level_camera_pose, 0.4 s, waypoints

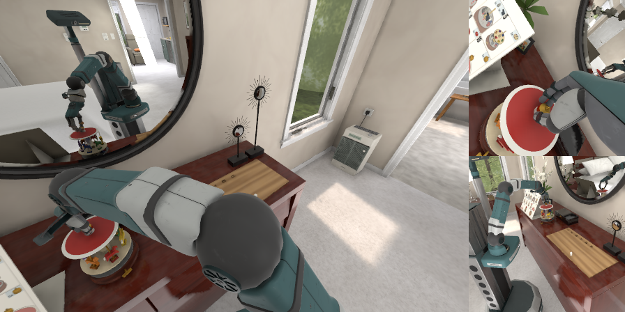R -429 466 269, -1 100 -1, -91 0 41, 21, tips 19 31 122, 24 67 126, 7 67 125. Base. Camera 675, 0 60 80, 100 0 0
R393616317499600499409500541021t500500500i500500500m500500500 B500500500

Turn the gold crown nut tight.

R393617317502599515402500518030t496494501i500502500m499501500
